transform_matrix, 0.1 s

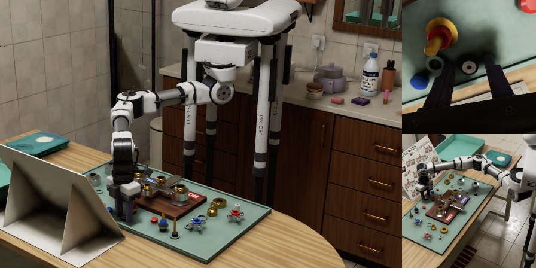R 847 -92 30, 1 1 -100, 42 91 1, 40. Base. Camera 2271 661 935, -88 -31 -36, -35 94 3
matrix: -0.909 0.418 0.008 0.847 0.418 0.908 0.008 -0.092 -0.004 0.011 -1.000 0.030; gripper: 0.040
base: 0.000 0.000 0.000

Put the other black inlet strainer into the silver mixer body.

matrix: -0.907 0.421 0.008 0.847 0.421 0.907 0.008 -0.092 -0.004 0.011 -1.000 0.030; gripper: 0.011
